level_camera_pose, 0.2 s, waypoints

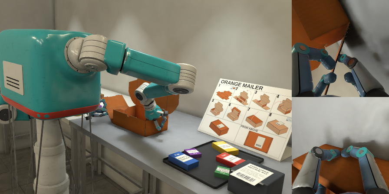R 82 419 1229, 38 87 31, -92 38 6, 12, tips 0 -10 119, 11 0 119, 0 15 118, -14 0 121. L -193 395 1374, 91 29 30, -14 89 -44, 6, tips 0 0 123, 20 0 91, 0 -20 91, -19 0 91. Base. Camera 448, 1 21 98, 100 -4 0
R520605557538587531408538506012t500500500i500500500m500500500r500500500 L452599593591529530486589456006t500500500i500500500m500500500r500500500 B500500500

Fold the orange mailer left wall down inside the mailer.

R521607557541586530409541508000t500515489i476500482m500479486r529500478 L455596590592523532492590458000t500496497i499500500m500501500
